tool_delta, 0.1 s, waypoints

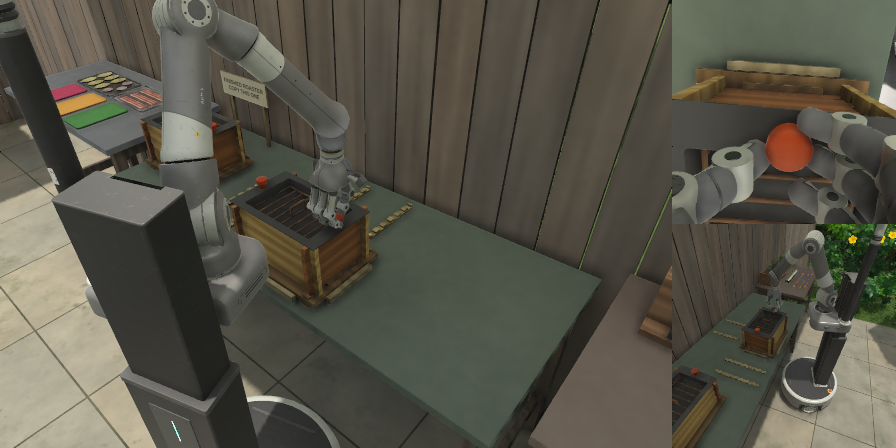R -34 776 1091, 0 100 -1, -66 -1 -75, 25, tips 0 -22 176, 30 18 176, 0 26 178, -30 15 176. Base. Camera 1016, -2 59 80, 100 4 0

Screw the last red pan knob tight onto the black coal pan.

R500500501501500499506t500496500i500503500m500503500r500503500 B500500500
